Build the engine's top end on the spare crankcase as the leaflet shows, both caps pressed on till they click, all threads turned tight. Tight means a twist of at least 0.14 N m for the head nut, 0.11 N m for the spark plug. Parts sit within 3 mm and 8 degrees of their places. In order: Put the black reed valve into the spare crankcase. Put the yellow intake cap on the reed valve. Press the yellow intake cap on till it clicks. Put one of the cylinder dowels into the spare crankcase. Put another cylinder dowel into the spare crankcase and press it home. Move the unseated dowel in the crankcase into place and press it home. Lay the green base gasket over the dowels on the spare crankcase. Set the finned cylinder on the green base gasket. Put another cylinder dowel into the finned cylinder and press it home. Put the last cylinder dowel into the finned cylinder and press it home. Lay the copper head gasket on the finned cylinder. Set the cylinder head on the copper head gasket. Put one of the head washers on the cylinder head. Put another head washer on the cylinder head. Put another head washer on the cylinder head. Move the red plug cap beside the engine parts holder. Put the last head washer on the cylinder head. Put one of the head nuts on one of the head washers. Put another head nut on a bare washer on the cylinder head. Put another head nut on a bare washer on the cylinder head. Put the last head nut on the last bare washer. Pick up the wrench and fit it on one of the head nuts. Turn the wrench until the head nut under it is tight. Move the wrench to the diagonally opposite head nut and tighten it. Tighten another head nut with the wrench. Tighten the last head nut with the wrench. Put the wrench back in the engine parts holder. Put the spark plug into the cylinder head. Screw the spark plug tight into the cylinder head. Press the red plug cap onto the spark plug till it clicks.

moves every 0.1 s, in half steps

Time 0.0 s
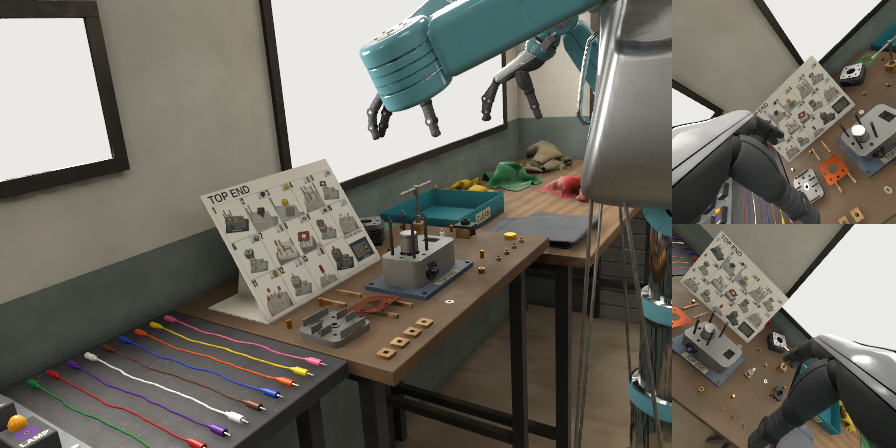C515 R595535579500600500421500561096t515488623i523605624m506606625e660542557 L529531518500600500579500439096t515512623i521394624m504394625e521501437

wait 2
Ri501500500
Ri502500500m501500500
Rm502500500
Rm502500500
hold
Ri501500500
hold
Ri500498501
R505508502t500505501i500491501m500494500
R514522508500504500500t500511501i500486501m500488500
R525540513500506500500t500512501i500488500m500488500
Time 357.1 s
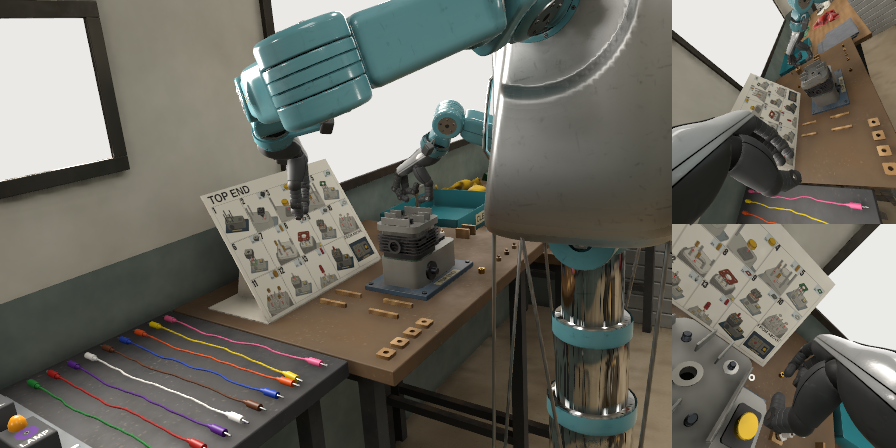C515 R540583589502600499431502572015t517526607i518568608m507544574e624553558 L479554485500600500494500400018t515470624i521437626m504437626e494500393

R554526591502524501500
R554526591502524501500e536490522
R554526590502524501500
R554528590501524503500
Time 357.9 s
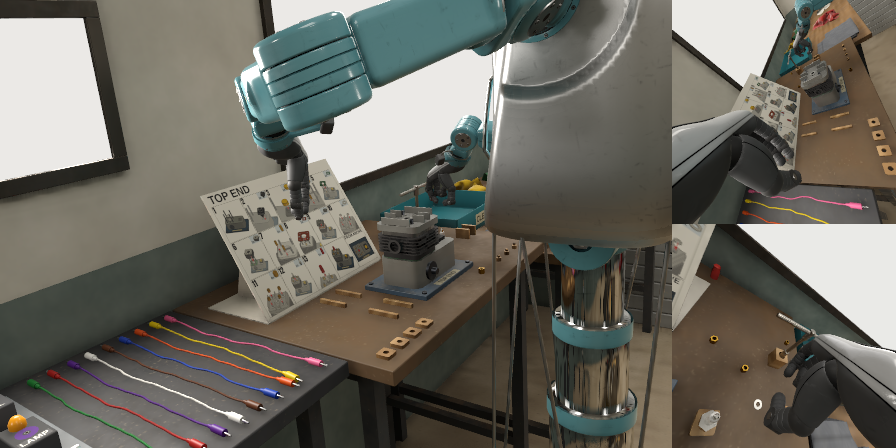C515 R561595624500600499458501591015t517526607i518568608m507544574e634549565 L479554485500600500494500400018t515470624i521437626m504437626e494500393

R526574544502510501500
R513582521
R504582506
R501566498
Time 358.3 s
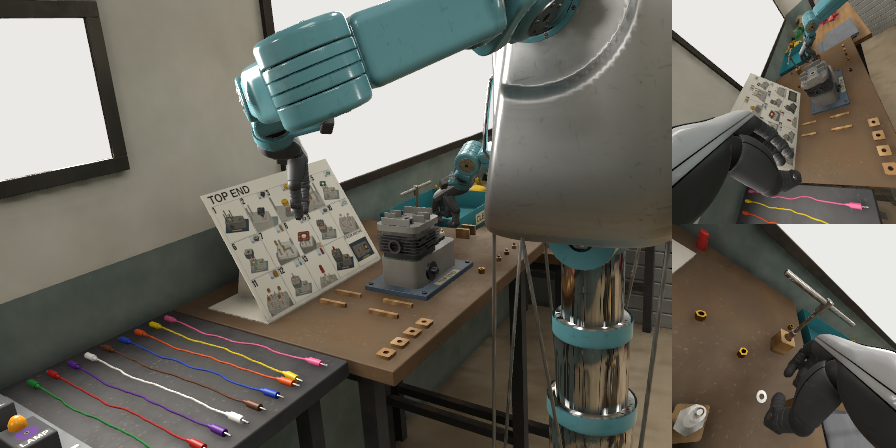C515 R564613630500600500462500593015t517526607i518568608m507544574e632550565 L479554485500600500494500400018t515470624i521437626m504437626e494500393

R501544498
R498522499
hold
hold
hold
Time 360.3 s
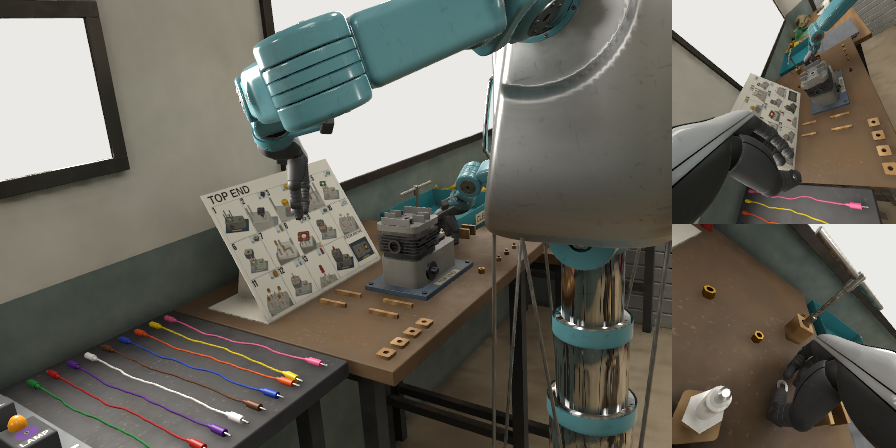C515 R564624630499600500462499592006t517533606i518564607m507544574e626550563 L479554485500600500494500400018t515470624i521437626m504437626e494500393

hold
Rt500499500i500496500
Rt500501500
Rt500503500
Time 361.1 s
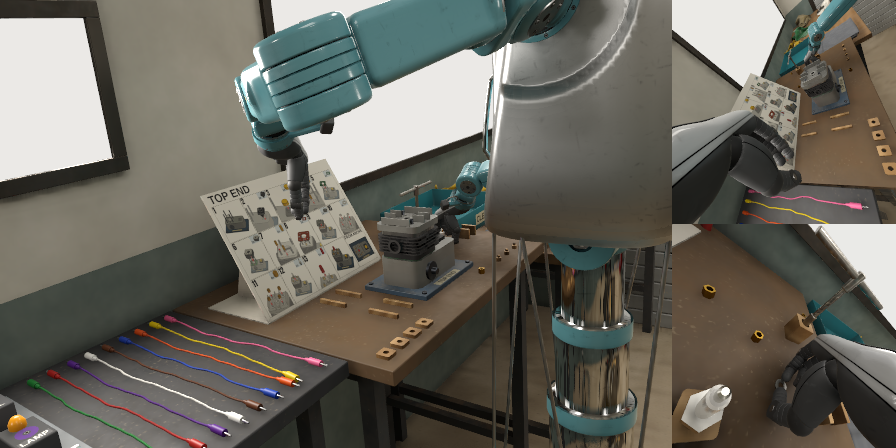C515 R564624630499600501462499593005t518532606i518560608m507544572e626550563 L479554485500600500494500400018t515470624i521437626m504437626e494500393

Rm500500497
Rm500500497
R501504498m500500497
R500500500500500500500
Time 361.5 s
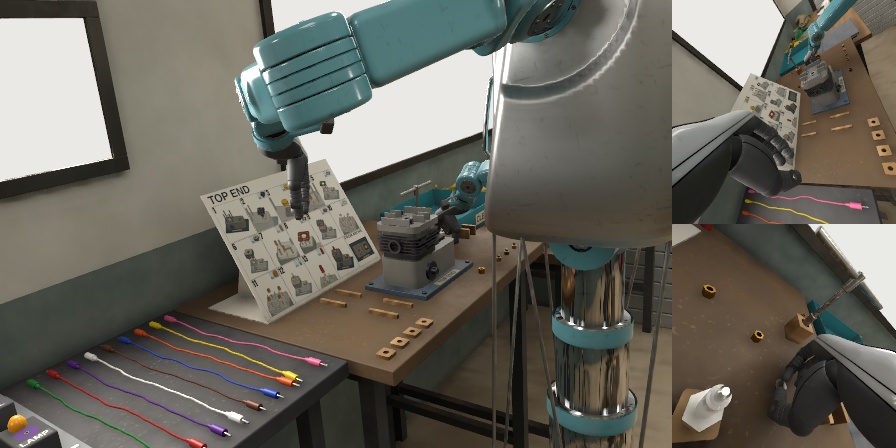C515 R564624630499600500462499593004t518532606i519560608m507544568e626550563 L479554485500600500494500400018t515470624i521437626m504437626e494500393

R500494500m500500497
R501488498
R501478498499502497500
R501470498
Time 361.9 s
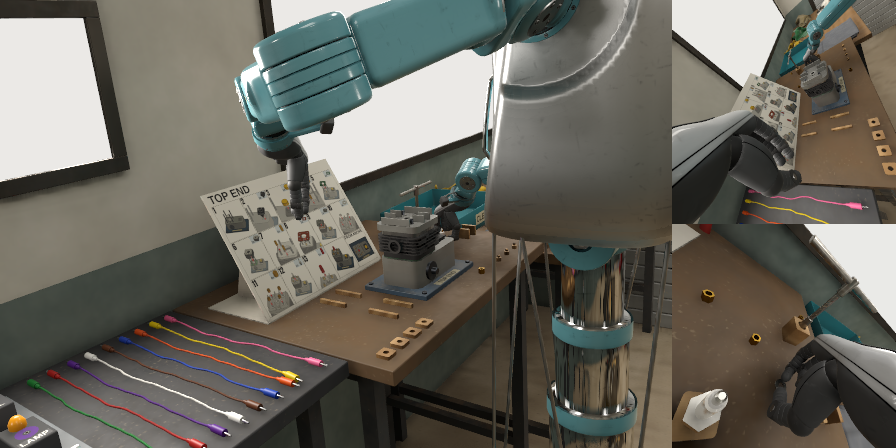C515 R564621630500600500463500593004t518532607i519560608m507544566e627551563 L479554485500600500494500400018t515470624i521437626m504437626e494500393

R499452502500500500500
R501434503
R500414500
R500400500
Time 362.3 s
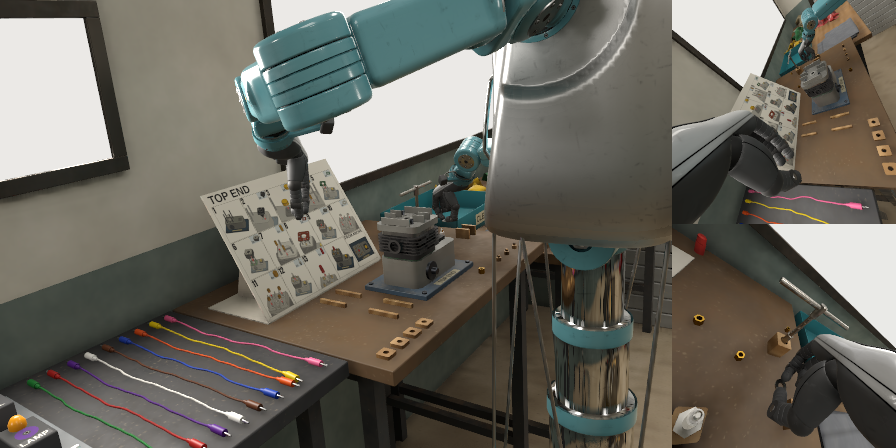C515 R564605630500600501463499593004t518532607i519560608m507544565e632550564 L479554485500600500494500400018t515470624i521437626m504437626e494500393

R498392499
R499392502
R496396498
R493402490
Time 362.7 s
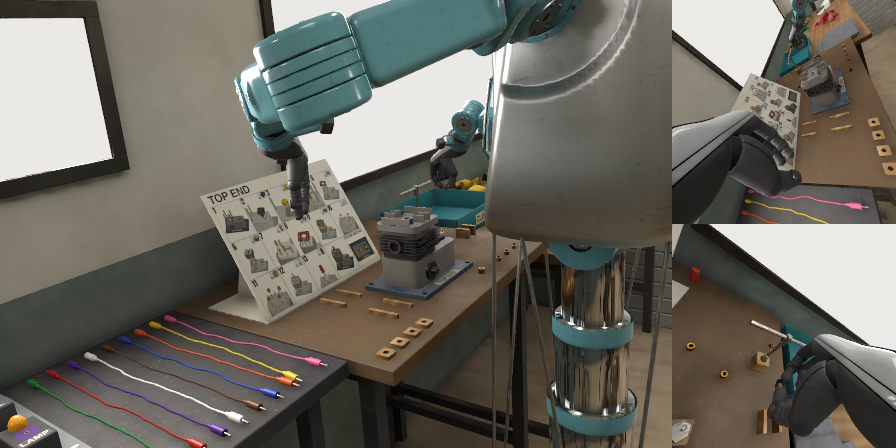C515 R564586630500600501463499593004t518532607i519560608m507544565e635548568 L479554485500600500494500400018t515470624i521437626m504437626e494500393

R482422472498492499500e496488520
R468446453498484499500
R457472433500476500500
R447488417500472500500
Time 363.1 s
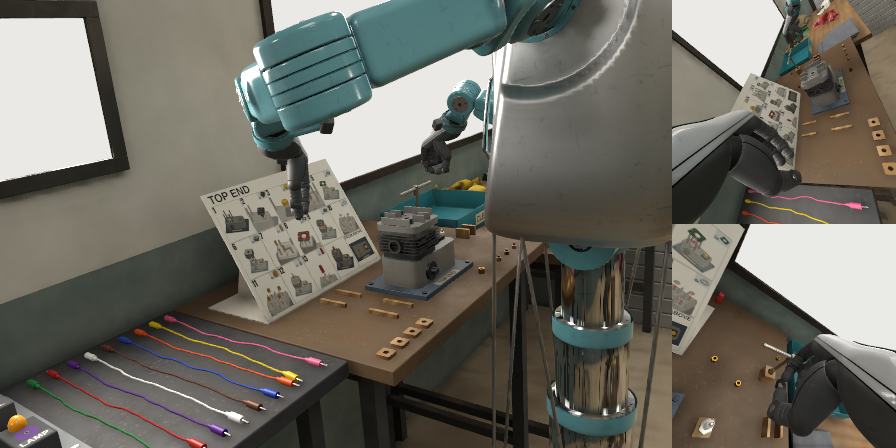C515 R557573618500600500451500587004t518532607i519560608m507544565e633547570 L479554485500600500494500400018t515470624i521437626m504437626e494500393

R442498409500470500500
R440500408498470499500
R442502409498470499500
R442500409499470502500
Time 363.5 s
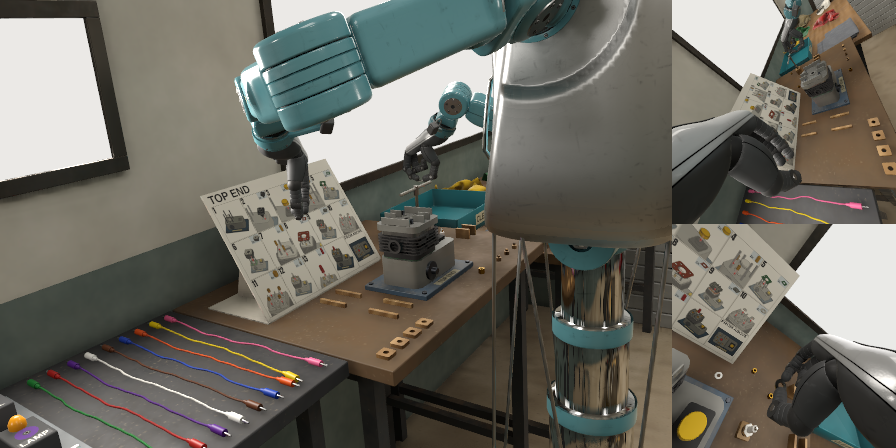C515 R546573602500600500435500576004t518532607i519560608m507544565e628549566 L479554485500600500494500400018t515470624i521437626m504437626e494500393

R443500407499468502500
R443500407499468502500
R442500409498470499500
R442500409498470499500
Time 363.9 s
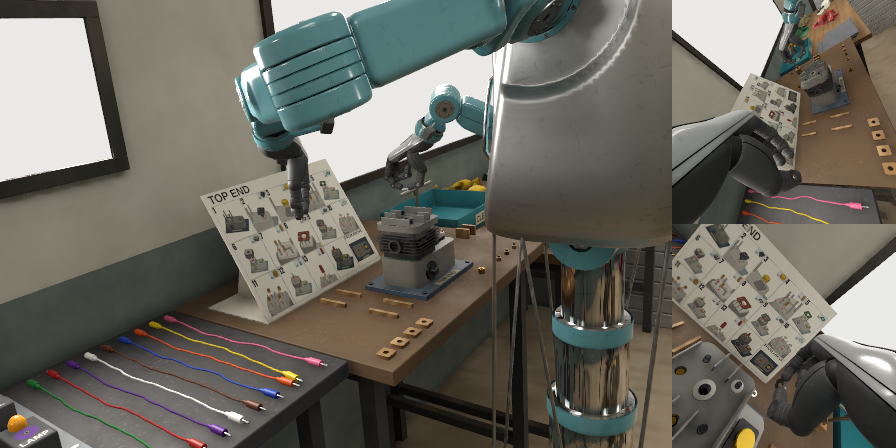C515 R532573580500600500418500558004t518532607i519560608m507544565e621551561 L479554485500600500494500400018t515470624i521437626m504437626e494500393

R443502411500470500500
R448506416499472502500
R459520434499478502500
R471534452500484500500
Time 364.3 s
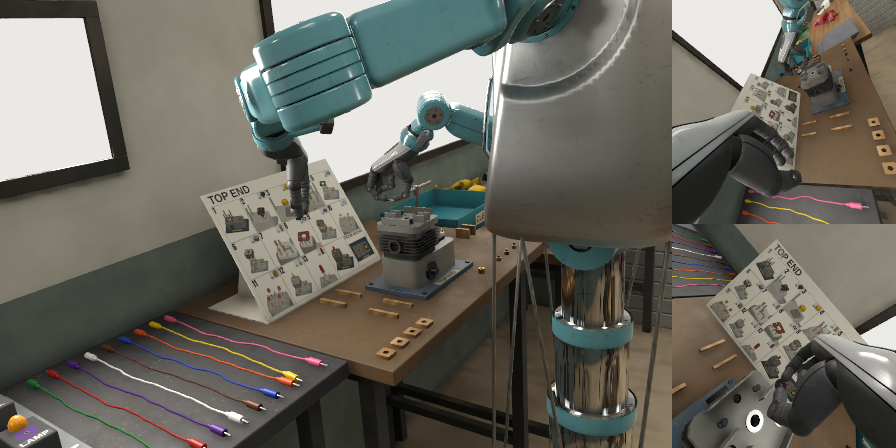C515 R523575565500600500410500543004t518532607i519560608m507544565e613552557 L479554485500600500494500400018t515470624i521437626m504437626e494500393

R484540473
R494536489
R499522497497500501500
hold
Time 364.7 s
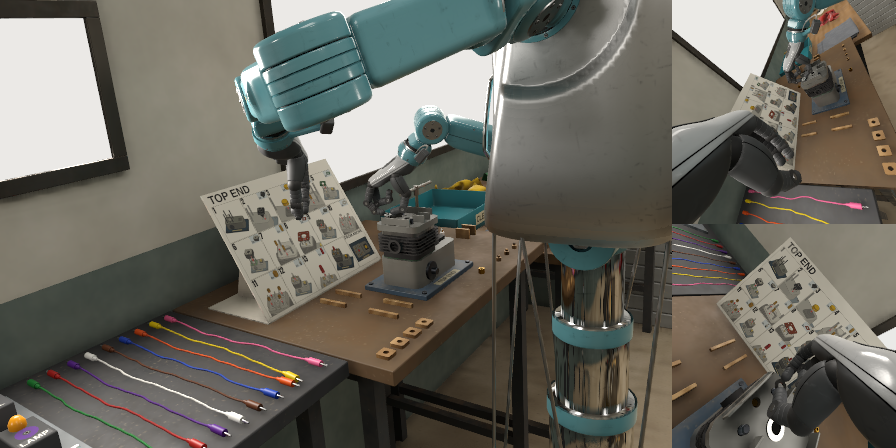C515 R520582561500600500408500540004t518532607i519560608m507544565e613553555 L479554485500600500494500400018t515470624i521437626m504437626e494500393

hold
hold
R504502502
R506502501
hold
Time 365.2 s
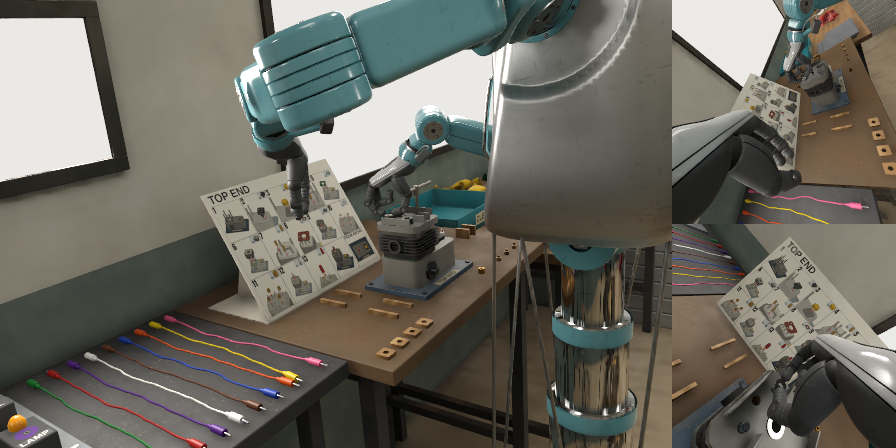C515 R521582562500600499408500540004t518532607i519560608m507544565e614553555 L479554485500600500494500400018t515470624i521437626m504437626e494500393

hold
hold
R500504500
R500508500
R500510500
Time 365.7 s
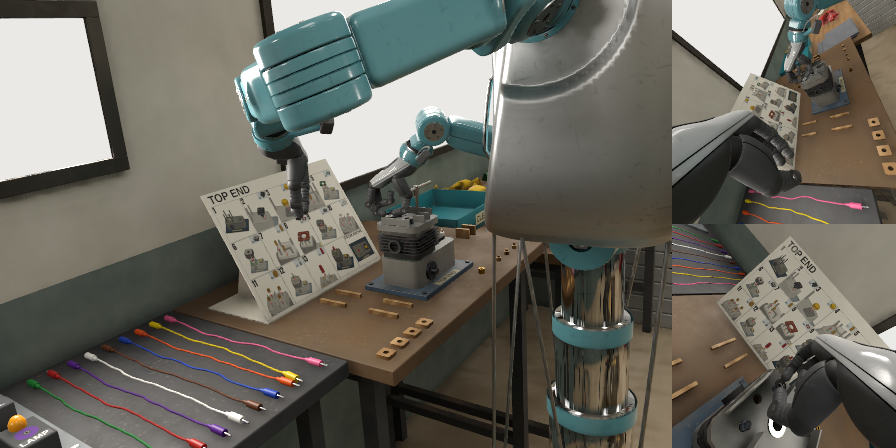C515 R521583561500600499408500540004t518532607i519560608m507544565e614553554 L479554485500600500494500400018t515470624i521437626m504437626e494500393

R500508500
hold
hold
hold
R500506500
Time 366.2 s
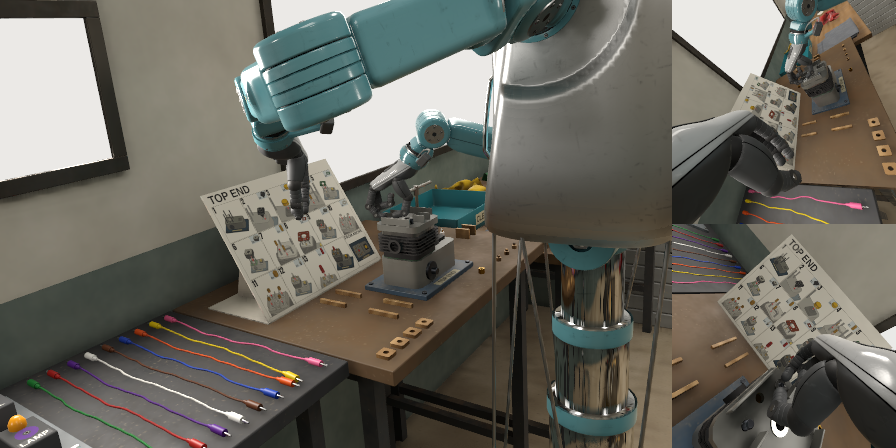C515 R521584561500600499408500540004t518532607i519560608m507544565e614553554 L479554485500600500494500400018t515470624i521437626m504437626e494500393

R500510500
hold
hold
hold
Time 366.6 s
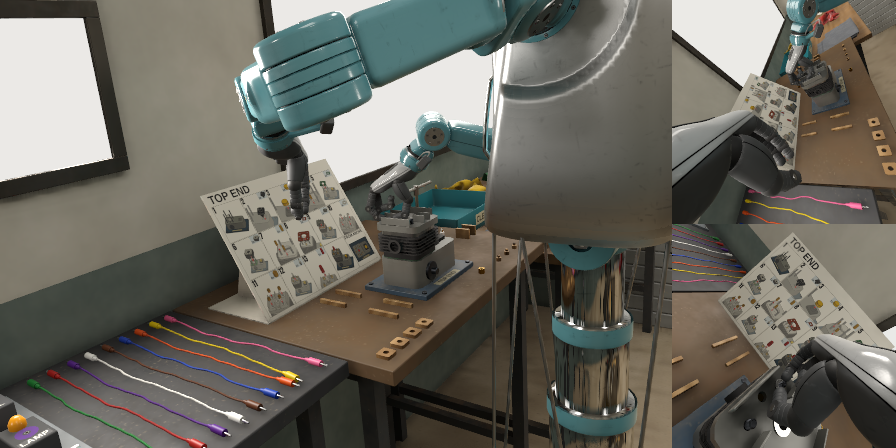C515 R521585561500600499408500540004t518532607i519560608m507544565e615553554 L479554485500600500494500400018t515470624i521437626m504437626e494500393

Rt501502499i500498499
Rt499500500i500499500
Rt500499500i500501500
Rt500498500i500502500
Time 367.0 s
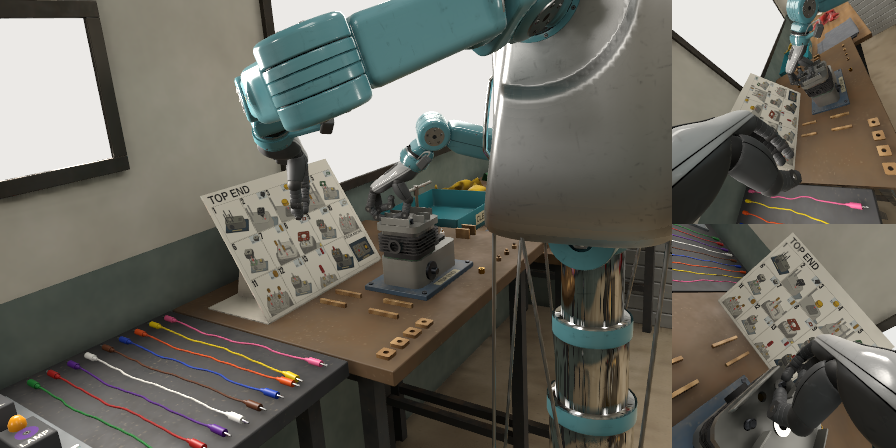C515 R521585561500600499408500540005t517532607i518560608m507544565e615553554 L479554485500600500494500400018t515470624i521437626m504437626e494500393

Rt500497500i500503500
Rt500497500i499505500m500499504
Rm500500506
Rm500500506
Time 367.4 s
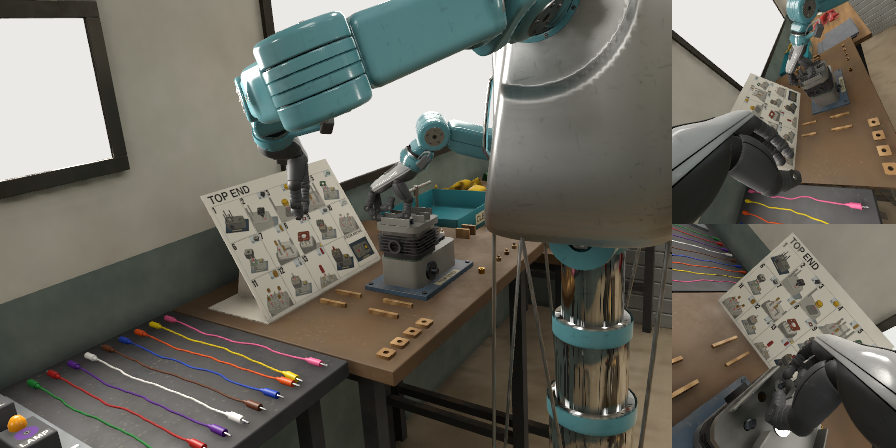C515 R521585561500600499408500540010t517529607i518565608m507543570e615553554 L479554485500600500494500400018t515470624i521437626m504437626e494500393

Rm500500505
hold
hold
R500482500e495496511
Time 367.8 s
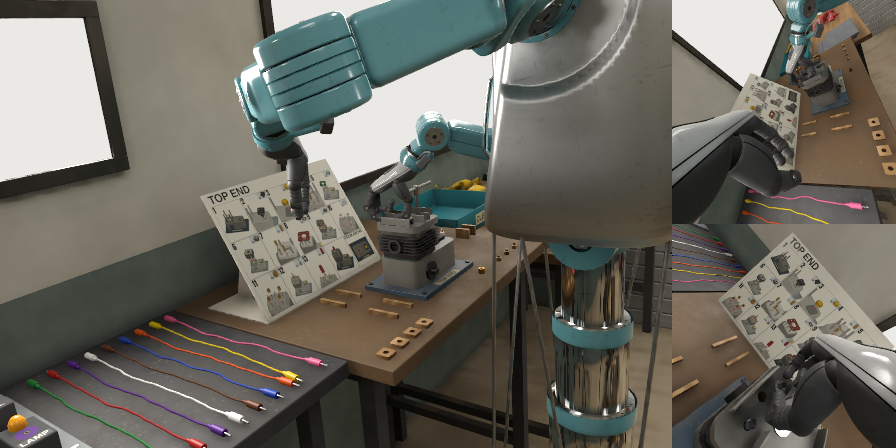C515 R521585561500600499408500540011t517529607i518565608m507543574e615553554 L479554485500600500494500400018t515470624i521437626m504437626e494500393

R500462500
R500448504500498500500
R503448512500496500500t500497500i500502500
R511462533500488500500i500503500
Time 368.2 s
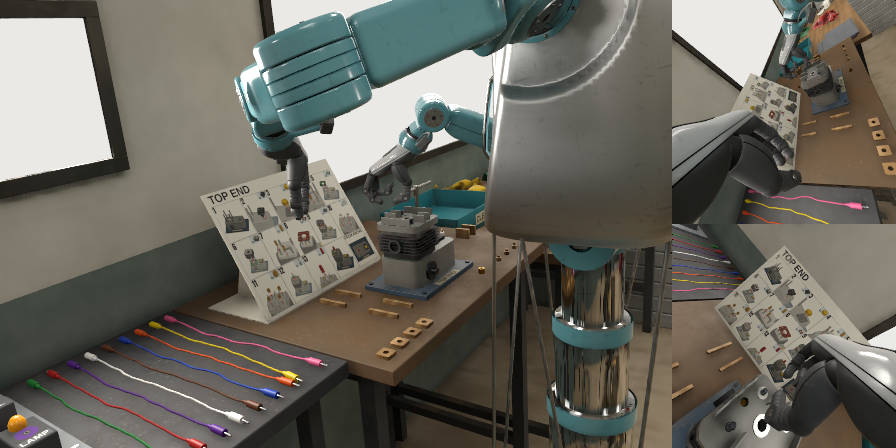C515 R522575563500600499407500538013t518527607i517566608m507543574e613551558 L479554485500600500494500400018t515470624i521437626m504437626e494500393

R520482555500476500500
R528496576500468500500
R532500586500464500500
R532500591500464500500
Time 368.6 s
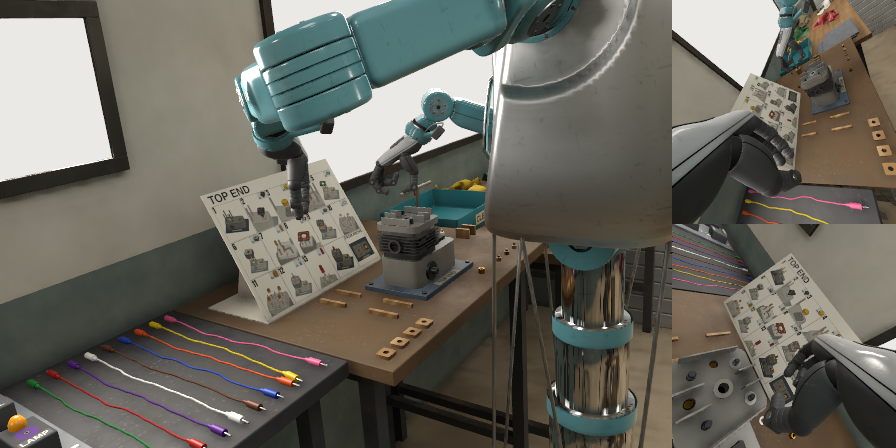C515 R528574579500600500401500515015t518526607i517568608m507543574e619547569 L479554485500600500494500400018t515470624i521437626m504437626e494500393

R533502589500464500500
R530512581500462500500
R526524570500464500500
R519548550500478500500
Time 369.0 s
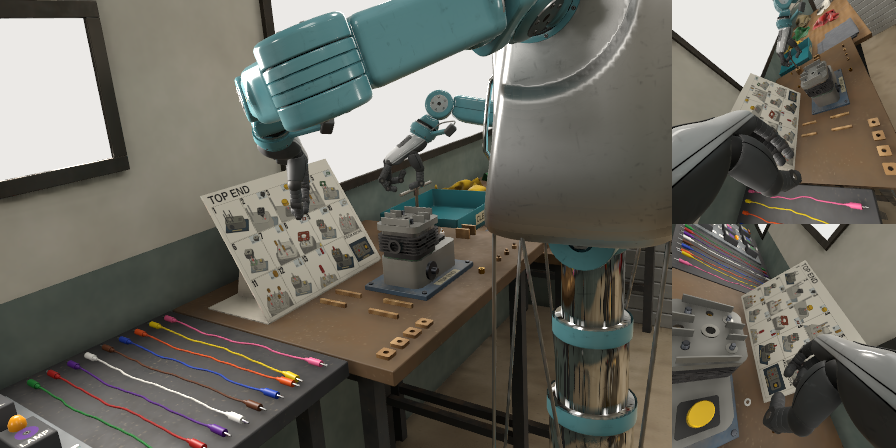C515 R534577595500600500400500490015t518526607i517568608m507543574e625539580 L479554485500600500494500400018t515470624i521437626m504437626e494500393

R512572532
R508586512500498500500
R503584503
R500568500
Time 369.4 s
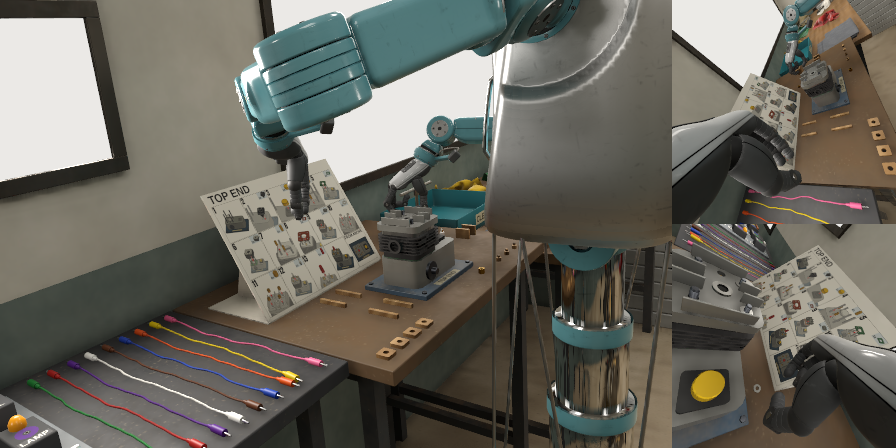C515 R535592598500600499401500488015t518526607i517568608m507543574e625541578 L479554485500600500494500400018t515470624i521437626m504437626e494500393

R501548498
R501526498
hold
hold
hold
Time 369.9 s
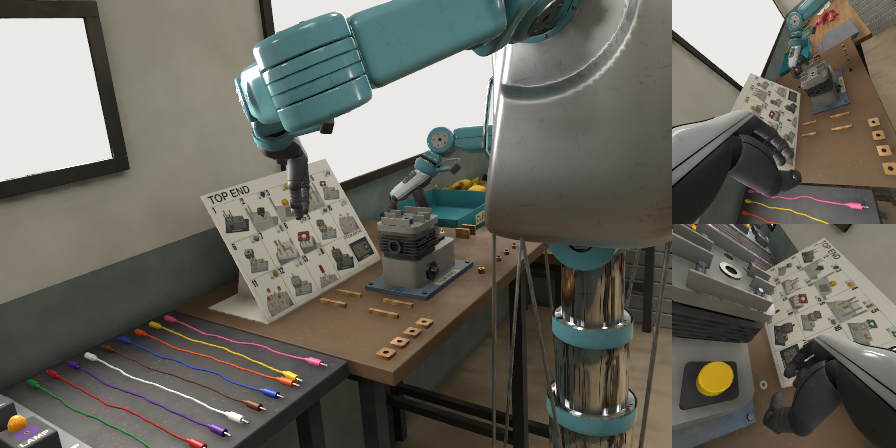C515 R535599598500600500401500488015t518526607i517568608m507543574e624543576 L479554485500600500494500400018t515470624i521437626m504437626e494500393

B499497503
B497489513
B495477528
B492466542
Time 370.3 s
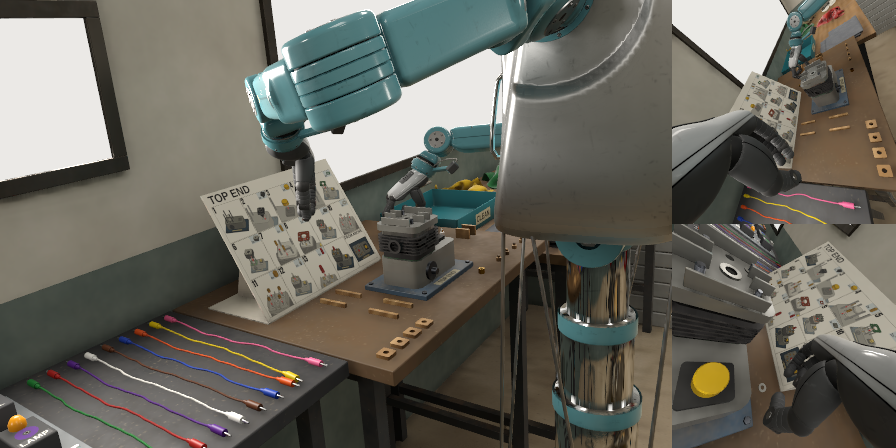C515 R533599598500600500402500483015t518526607i517568608m507543574e623543580 L483554482500600500500500400018t515470624i521437626m504437626e501500392

B490456554
B489448562
B489443569
B489441572
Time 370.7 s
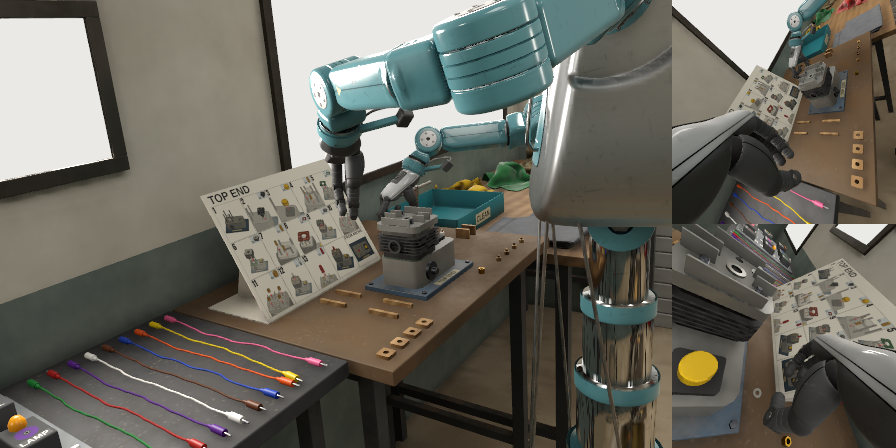C515 R529599599500600500407500464015t518526607i517568608m507543574e621543598 L503554476500600500520500402018t515470624i521437626m504437626e535500390

B489441572
R499500502 B489444568
B489449562
B491457553
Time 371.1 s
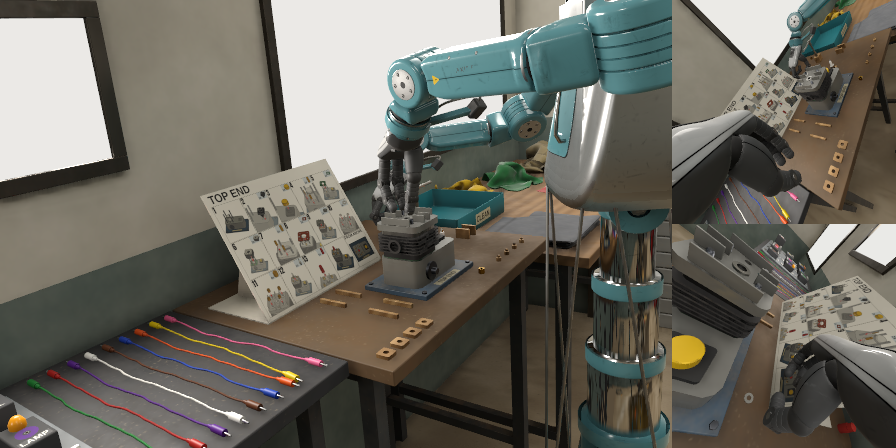C515 R524599600500600500416500446015t518526607i517568608m507543574e614542618 L523554474500600500539500408018t515470624i521437626m504437626e573500397

B493466541
B495478527
B497490513
hold
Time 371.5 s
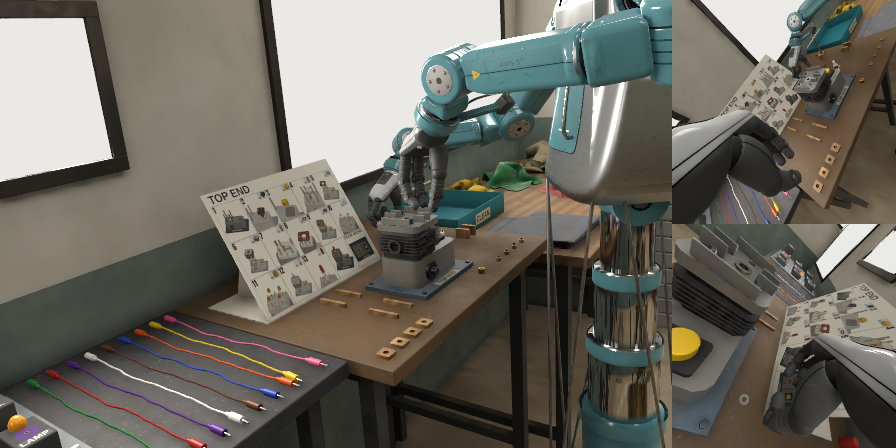C515 R522599600500600500420500440015t518526607i517568608m507543574e609542626 L530554475500600500545500411018t515470624i521437626m504437626e589500402

hold
hold
hold
hold
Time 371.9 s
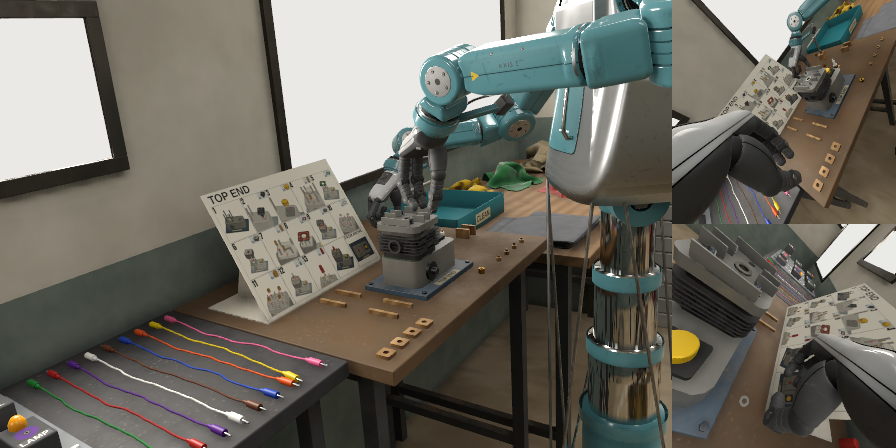C515 R521599600500600500420500440015t518526607i517568608m507543574e609542625 L529554474500600500545500411018t515470624i521437626m504437626e589500402

hold
hold
hold
R500500500
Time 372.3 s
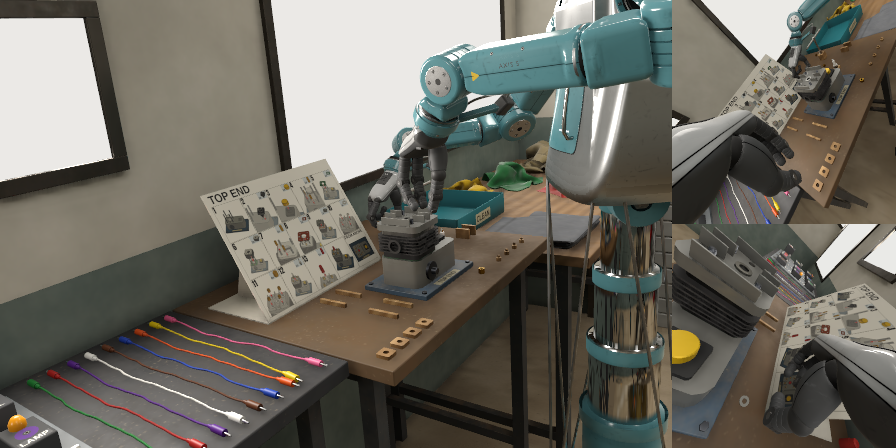C515 R521599600500600500420500440015t518526607i517568608m507543574e609542625 L530554474500600500545500411018t515470624i521437626m504437626e589500402

hold
R500506500
R500524500
R500544500
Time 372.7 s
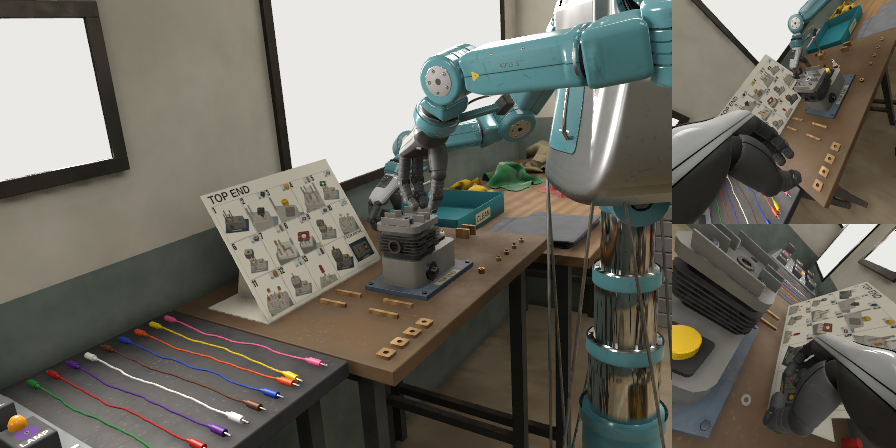C515 R522602600500600500420500440015t518526607i517568608m507543574e609543625 L530554474500600500545500411018t515470624i521437626m504437626e589500402

R502564501
R502572501
R501562498
R500540500
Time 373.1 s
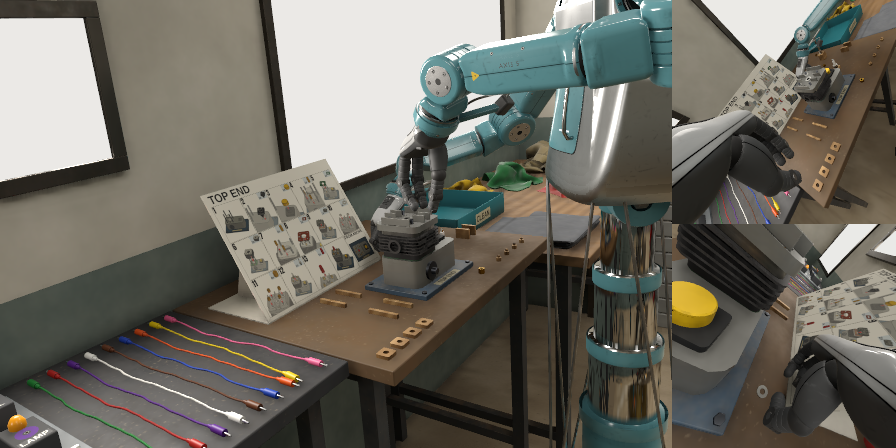C515 R522615600500600500420500440015t518526607i517568608m507543574e607545620 L530554474500600500545500411018t515470624i521437626m504437626e589500402

R500520500
hold
R500500500
hold
hold
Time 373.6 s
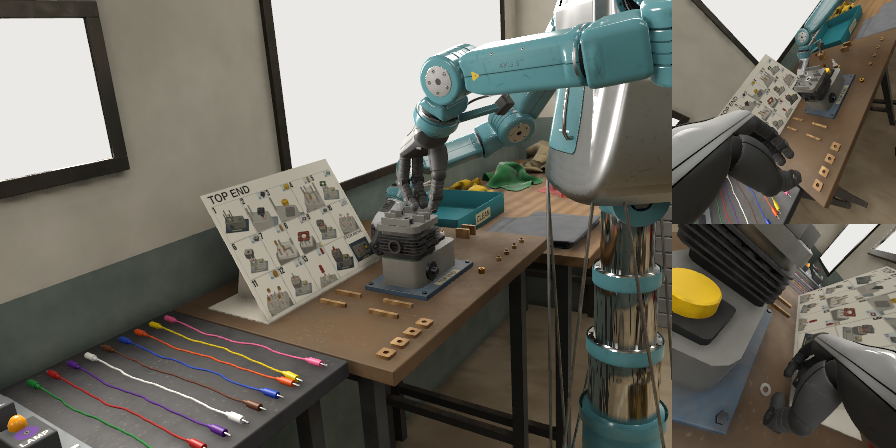C515 R522616600500600500420500440015t518526607i517568608m507543574e606545619 L530554474500600500545500411018t515470624i521437626m504437626e589500402

R503512499
R504526495
R505530493
R504526495
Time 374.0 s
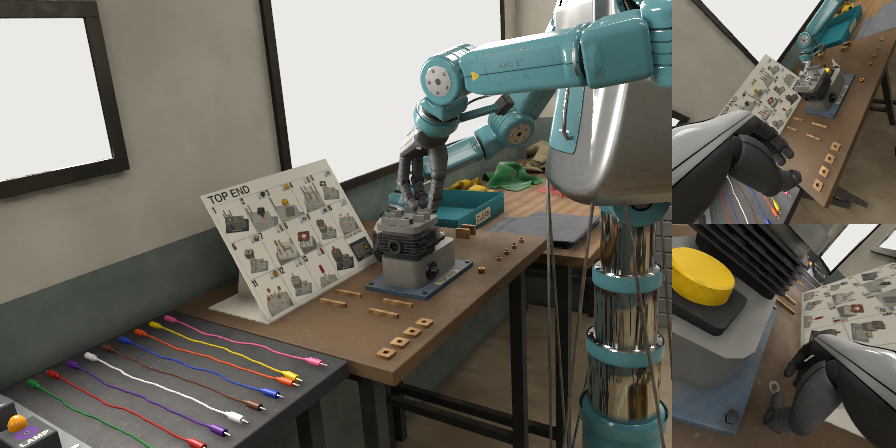C515 R523621599500600500420500440015t518526607i517568608m507543574e606545617 L530554474500600500545500411018t515470624i521437626m504437626e589500402

R502522496
R501516498
R500510500
hold
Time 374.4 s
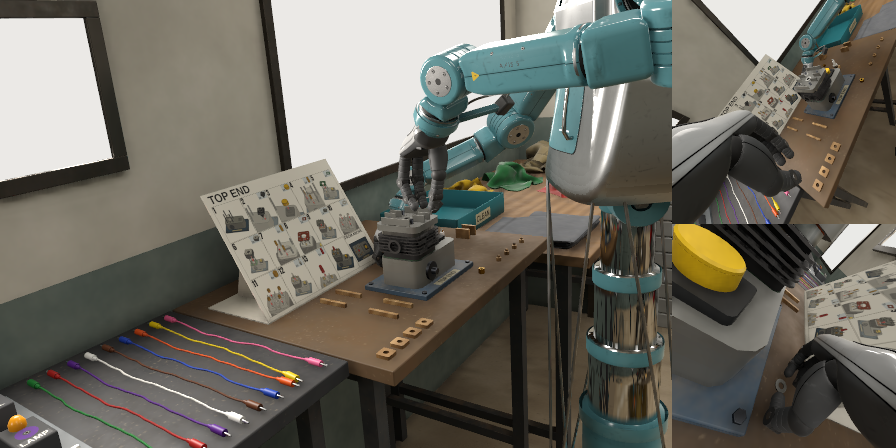C515 R523624599500600500420500440015t518526607i518568607m507543574e605546615 L530554474500600500545500411018t515470624i521437626m504437626e589500402

Ri499501500
hold
R500502500500500500500t499499500
Rt500504500i500497501
Rt500505500i501491501
Ri500496500
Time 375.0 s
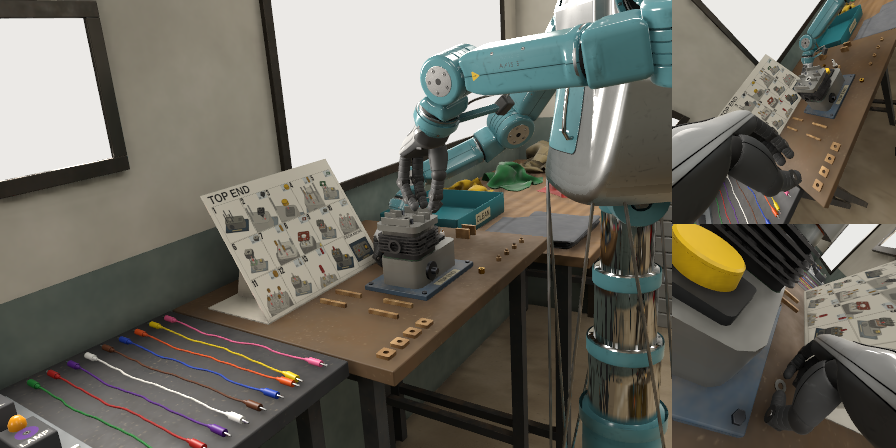C515 R522624599500600499420499440009t517529606i518563608m507543574e605546615 L530554474500600500545500411018t515470624i521437626m504437626e589500402

Ri500495500
Ri500496500
R502502501t500501500
Rt500503500
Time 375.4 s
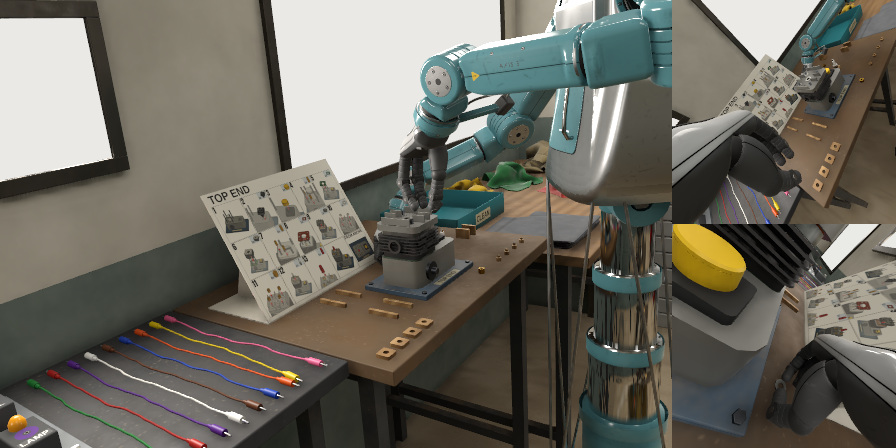C515 R523624599500600499420499440005t517531606i518559607m507543574e605546615 L530554474500600500545500411018t515470624i521437626m504437626e589500402

Rt500504500
Rt500501499
Rt501502498i501496498m500500497
R500502500
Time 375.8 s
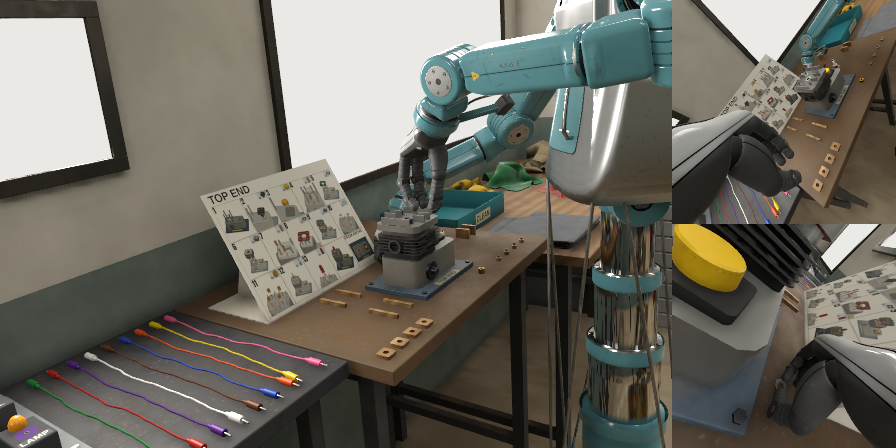C515 R523624599500600499420499440004t518532606i518559608m507543572e605546615 L530554474500600500545500411018t515470624i521437626m504437626e589500402

Rt501503499m500500497
Rt500503499m500500497
Rm500500497
Rm500500497
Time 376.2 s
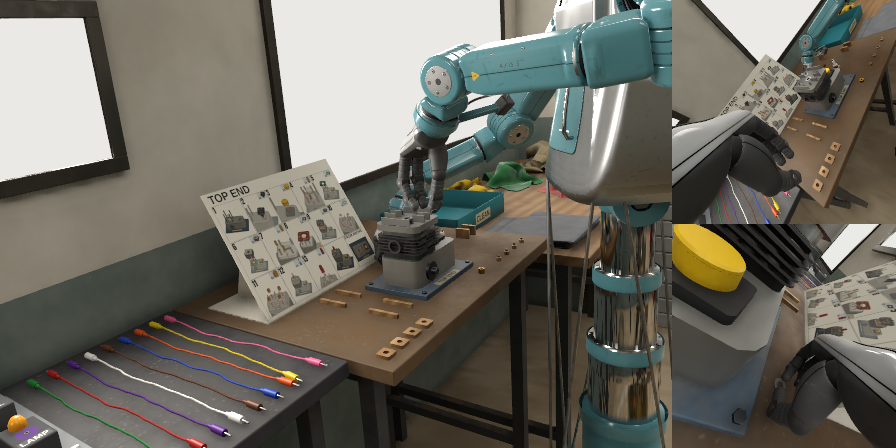C515 R523624599500600500420500440004t518532607i518559608m507543568e605546615 L530554474500600500545500411018t515470624i521437626m504437626e589500402

R500500500
R500496500m500500497
R500488500
R500480500
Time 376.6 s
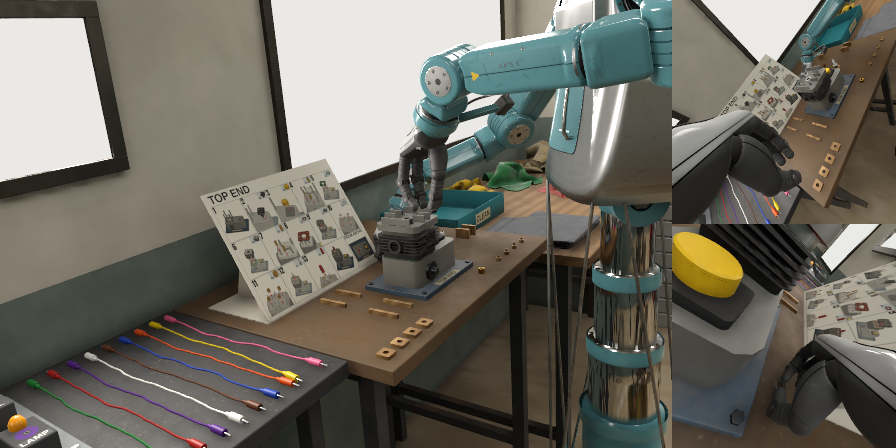C515 R523622599500600500420500440004t518532607i519559608m507543565e605546616 L530554474500600500545500411018t515470624i521437626m504437626e589500402

R502474501t499503498m500501499
R502460501
R500442500
R497420501
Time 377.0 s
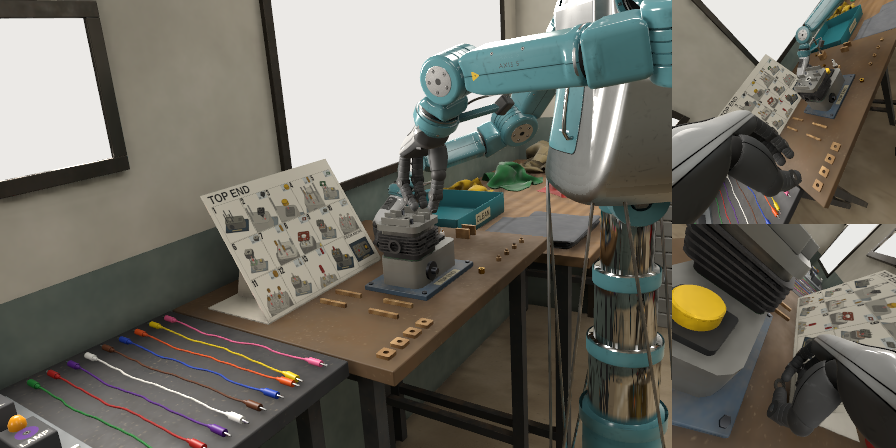C515 R523614599500600500420500440004t518532607i519559608m507544565e608545620 L530554474500600500545500411018t515470624i521437626m504437626e589500402

R498404499
R500394500
R500392500
R502396496
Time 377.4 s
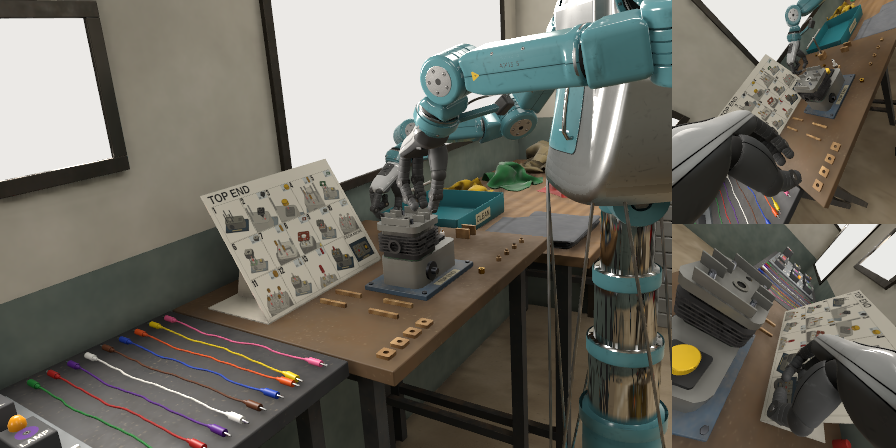C515 R523590599499600500420500440004t518532607i519559608m507544565e611542627 L530554474500600500545500411018t515470624i521437626m504437626e589500402

R502402495
R506418487500504500500
R512440477500512500500
R519464467498520499500
